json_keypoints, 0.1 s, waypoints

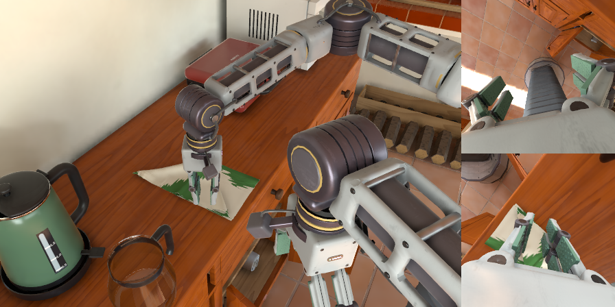R 576 -431 78, 0 0 -100, 96 -28 0, 26. L 505 -56 244, 0 0 -100, 0 -100 0, 112. Camera 684 208 732, -20 -74 -64, -97 25 0
{"right": {"points": [576.7, -430.2, 197.6, 554.1, -424.1, 77.7, 598.2, -437.2, 77.5]}, "left": {"points": [505.3, -56.0, 364.3, 505.1, -121.7, 244.1, 504.9, 10.3, 244.5]}}

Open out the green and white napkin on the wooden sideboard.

{"right": {"points": [565.0, -411.3, 188.7, 546.6, -399.8, 68.8, 581.7, -423.0, 68.6]}, "left": {"points": [505.0, -56.1, 364.1, 504.9, -121.9, 244.0, 504.8, 10.1, 244.1]}}
